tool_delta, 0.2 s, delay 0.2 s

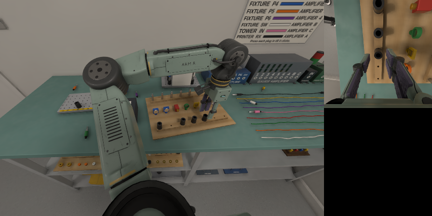R 201 375 359, 0 100 0, -21 0 98, 38. Base. Camera 452, 0 70 71, 100 0 0

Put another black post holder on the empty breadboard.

R501500515500500500500
